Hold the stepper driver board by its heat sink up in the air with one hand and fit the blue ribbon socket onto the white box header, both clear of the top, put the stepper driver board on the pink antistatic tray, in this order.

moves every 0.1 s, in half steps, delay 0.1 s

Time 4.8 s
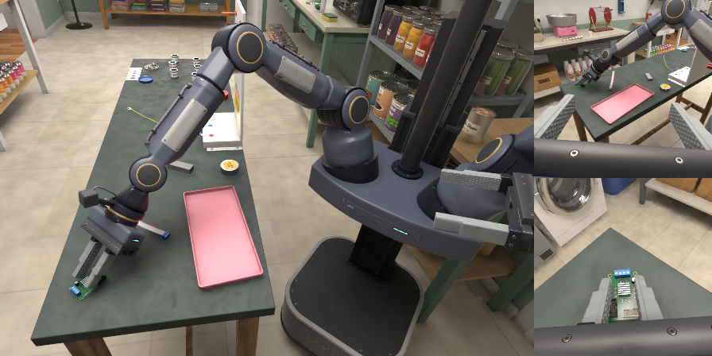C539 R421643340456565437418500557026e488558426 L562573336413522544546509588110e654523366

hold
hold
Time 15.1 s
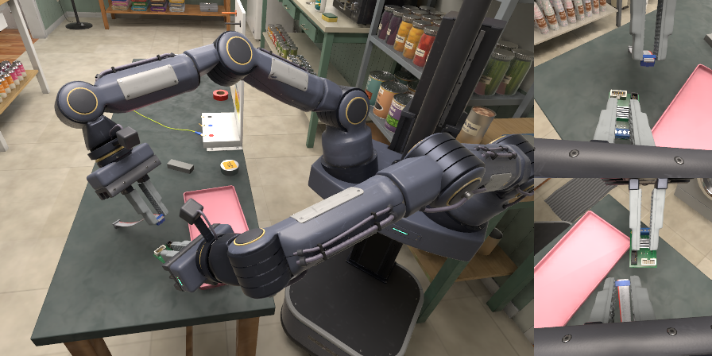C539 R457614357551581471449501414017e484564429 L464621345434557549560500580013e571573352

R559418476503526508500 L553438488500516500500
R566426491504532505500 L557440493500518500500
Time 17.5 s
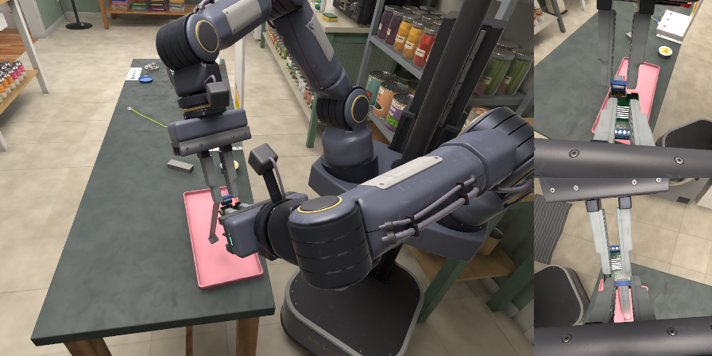C539 R488591347526586457415500448017e506533444 L492595344457557570585500552013e583560347

hold
hold
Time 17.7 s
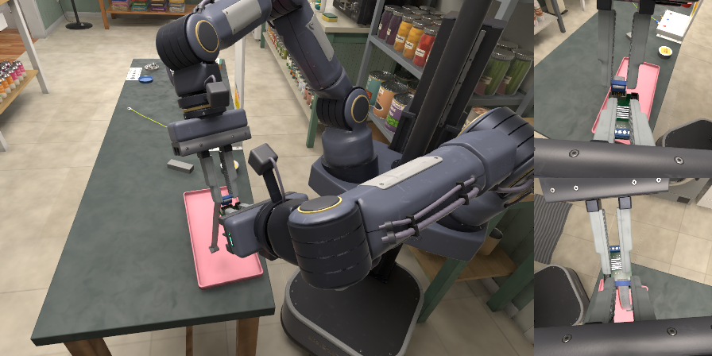C539 R488591347526586457415500448017e506533444 L492595344457557570585500552013e583560347

hold
hold
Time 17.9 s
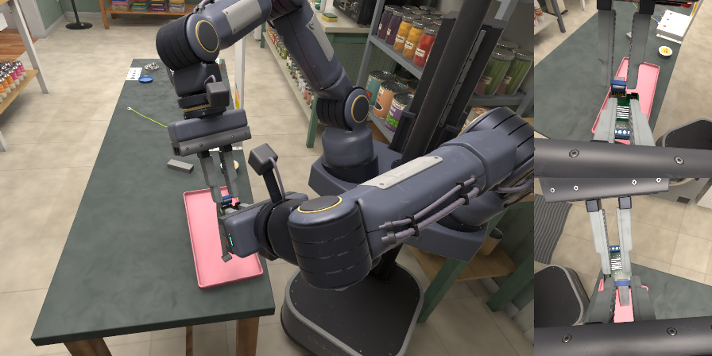C539 R488591347526586457415500448017e506533444 L492595344457557570585500552013e583560347

hold
hold
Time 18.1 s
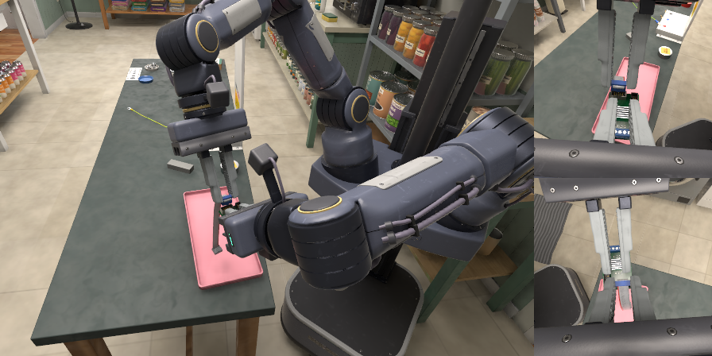C539 R488591347526586457415500448017e506533444 L492595344457557570585500552013e583560347

hold
hold
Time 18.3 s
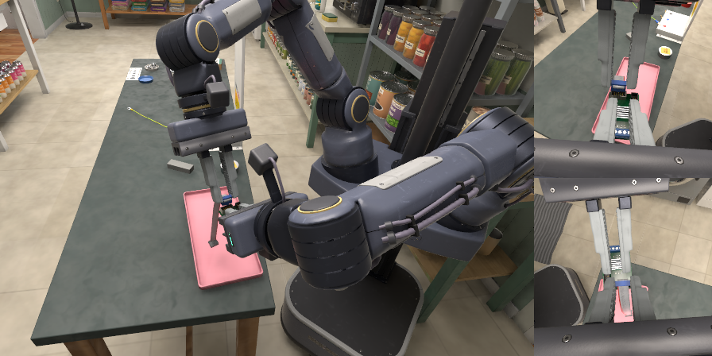C539 R488591347526586457415500448017e506533444 L492595344457557570585500552013e583560347

hold
hold
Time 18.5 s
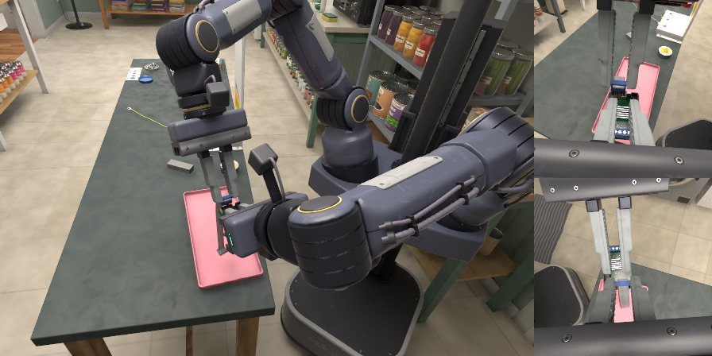C539 R488591347526586457415500448017e506533444 L492595344457557570585500552013e583560347

hold
hold
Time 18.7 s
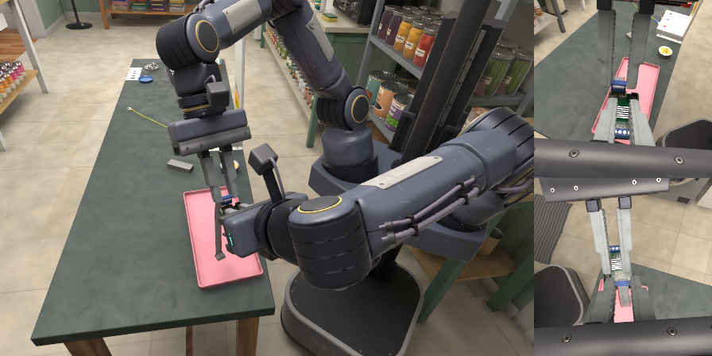C539 R488591347526586457415500448017e506533444 L492595344457557570585500552013e583560347

hold
hold
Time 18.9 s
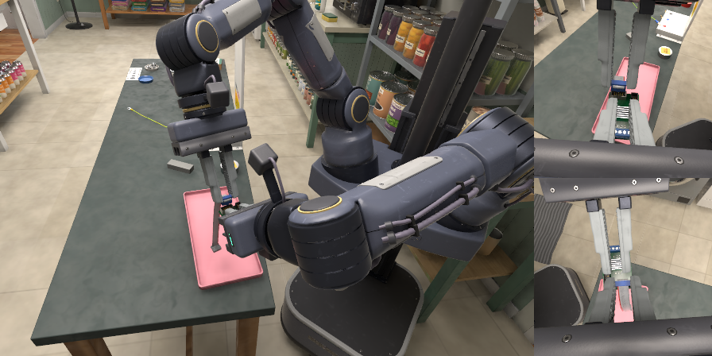C539 R488591347526586457415500448017e506533444 L492595344457557570585500552013e583560347

hold
hold
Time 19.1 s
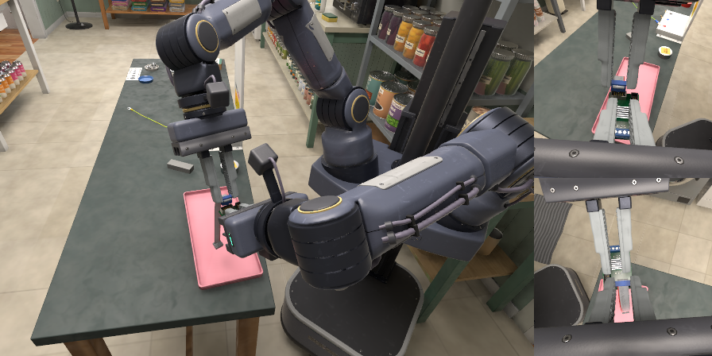C539 R488591347526586457415500448017e506533444 L492595344457557570585500552013e583560347

hold
hold
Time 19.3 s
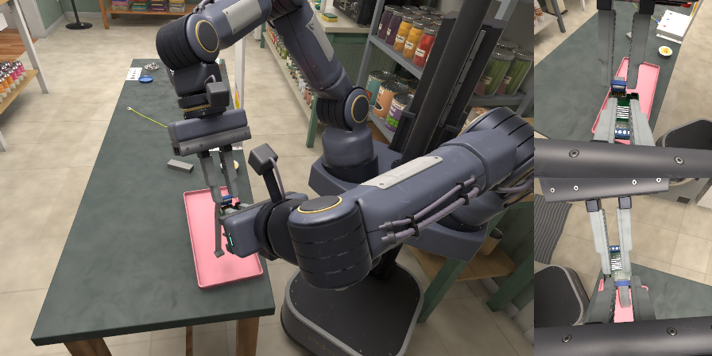C539 R488591347526586457415500448017e506533444 L492595344457557570585500552013e583560347

hold
hold
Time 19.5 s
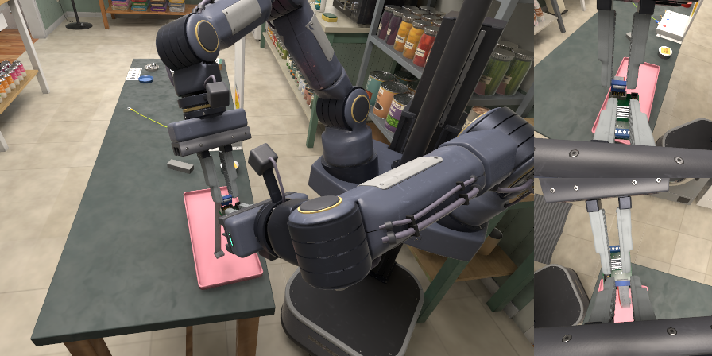C539 R488591347526586457415500448017e506533444 L492595344457557570585500552013e583560347

hold
hold
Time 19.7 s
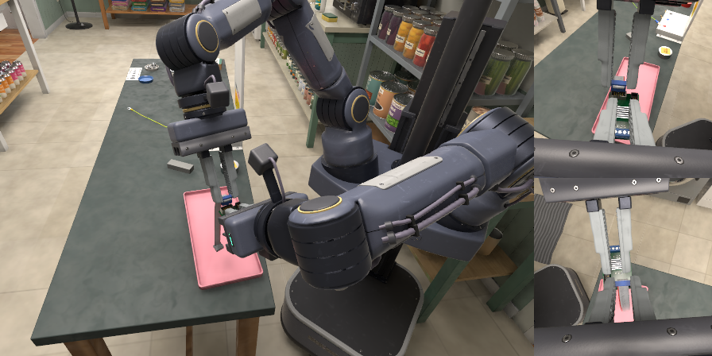C539 R488591347526586457415500448017e506533444 L492595344457557570585500552013e583560347

R503500500
R503504500
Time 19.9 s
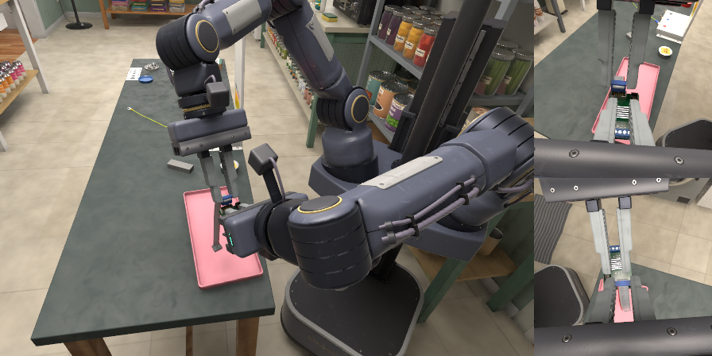C539 R488591347526586457415500448017e506533444 L492595344457557570585500552013e583560347

R504506502500498500500
R502508503
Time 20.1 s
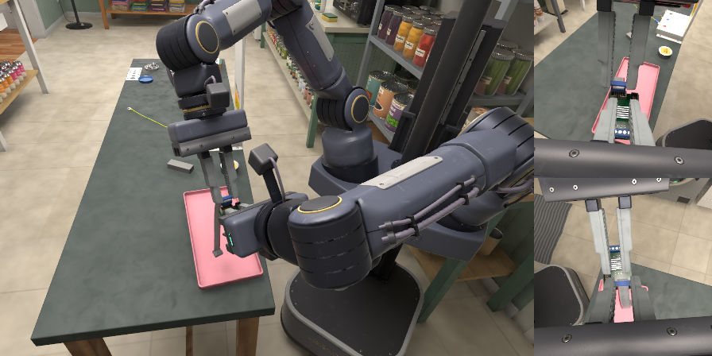C539 R488591347526586457415500448017e506533444 L492595344457557570585500552013e583560347

R504508502
R503506500
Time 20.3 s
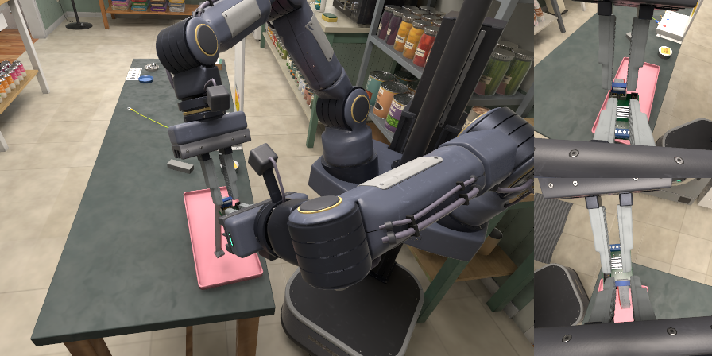C539 R488592347527586457415500447017e505533444 L492595344457557570585500552013e583560347

R503504500
hold
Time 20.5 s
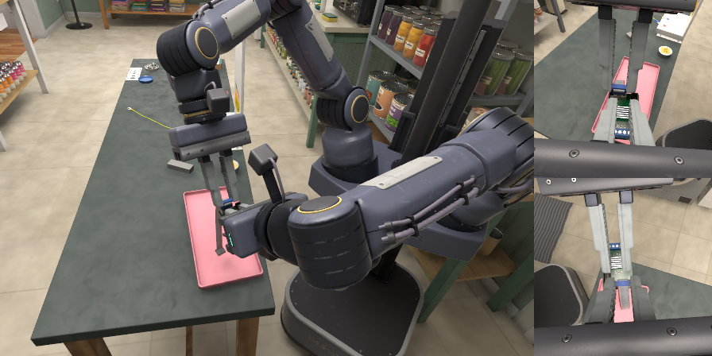C539 R488593347527586457415500447017e505533444 L492595344457557570585500552013e583560347

hold
hold
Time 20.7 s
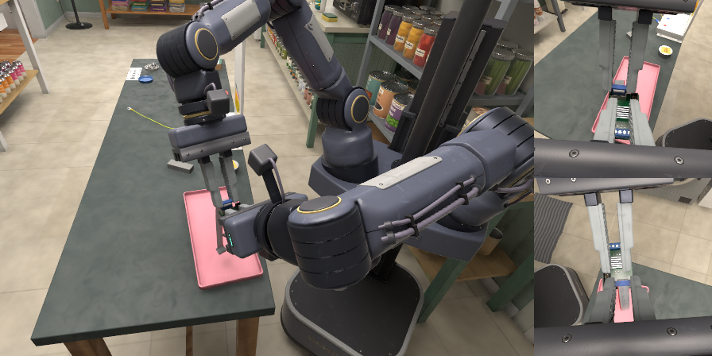C539 R488593347527586457415500447017e505533444 L492595344457558570585500552013e583560347

hold
hold
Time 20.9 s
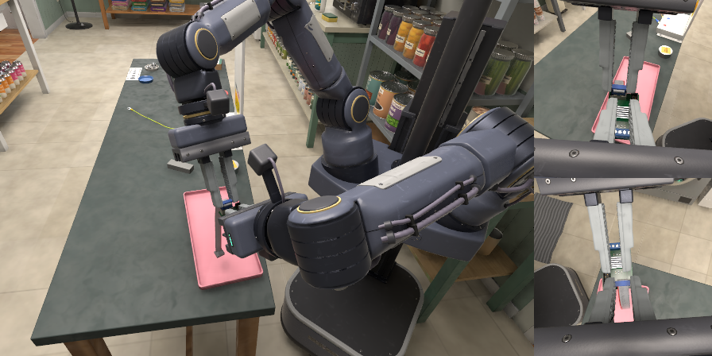C539 R488593347527586457415500447017e505533444 L492595344457558570585500552013e583560347

hold
hold
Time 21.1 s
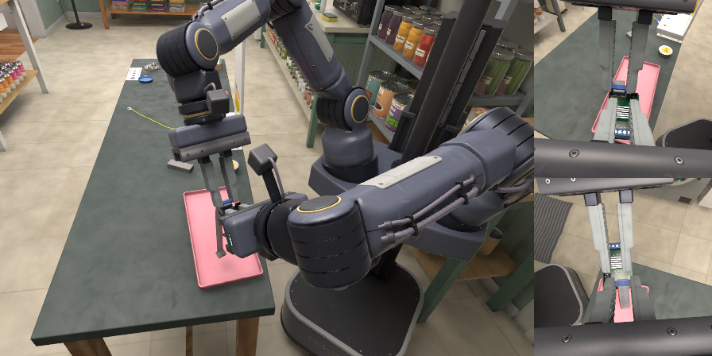C539 R488593347527586457415500447017e505533444 L492595344457558570585500552013e583560347

hold
hold
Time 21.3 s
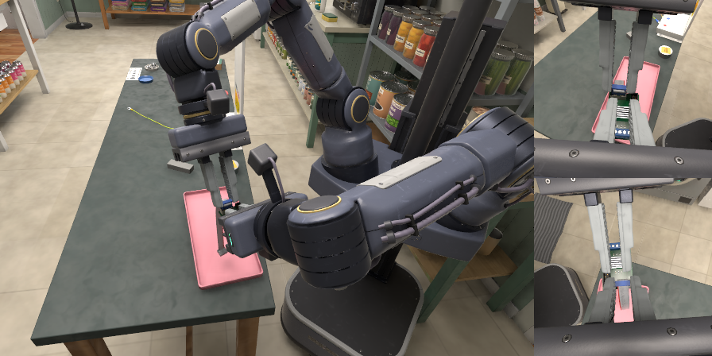C539 R488593347527586457415500447017e505533444 L492595344457558570585500552013e583560347

hold
hold
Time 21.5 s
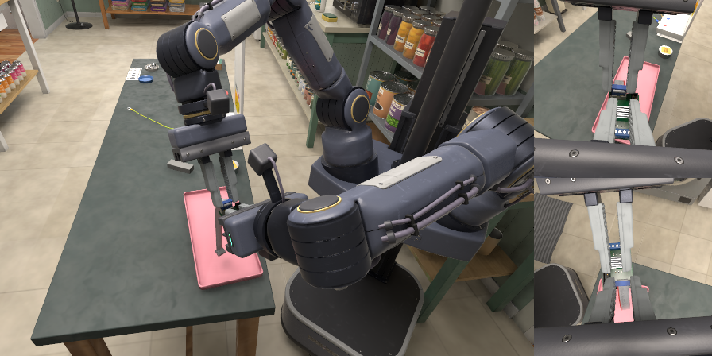C539 R488593347527586457415500447017e505533444 L492595344457558570585500552013e583560347

hold
hold
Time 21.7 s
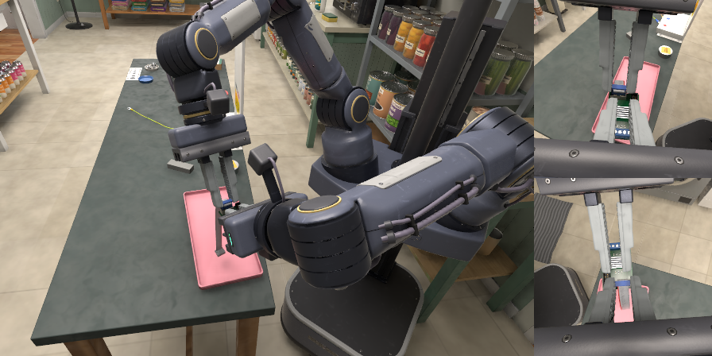C539 R488593347527586457415500447017e505533444 L492595344457558570585500552013e583560347

hold
hold
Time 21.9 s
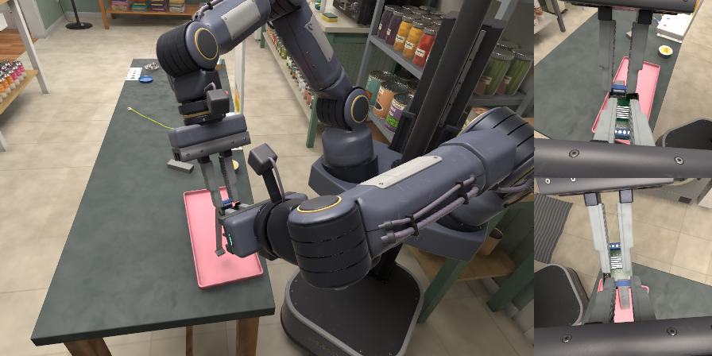C539 R488593347527586457415500447017e505533444 L492595344457558570585500552013e583560347

hold
hold
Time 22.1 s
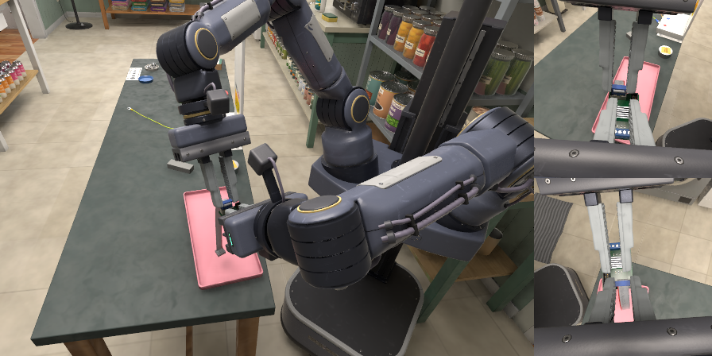C539 R488593347527586457415500447017e505533444 L492595344457558570585500552013e583560347

hold
hold
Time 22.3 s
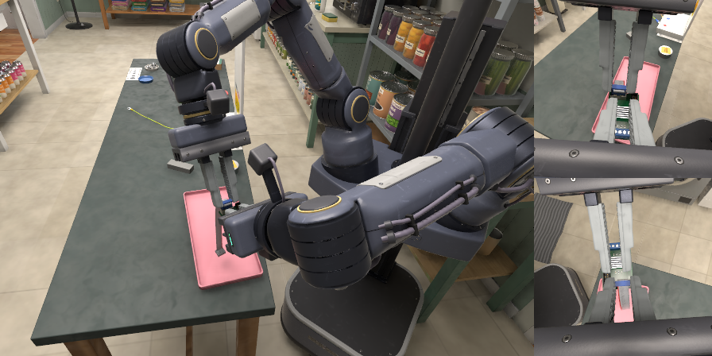C539 R488593347527586457415500447017e505533444 L492595344457558570585500552013e583560347

R503504500498500501500
R503506500499500498500
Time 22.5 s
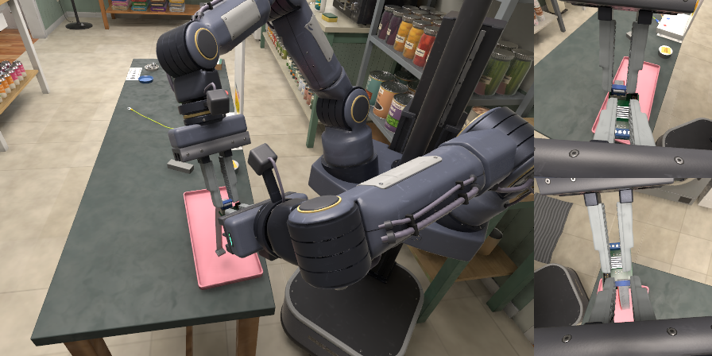C539 R488593347527586457415500447017e505533444 L492595344457558570585500552013e583560347

R503506500502500493500
R503506500506500491500
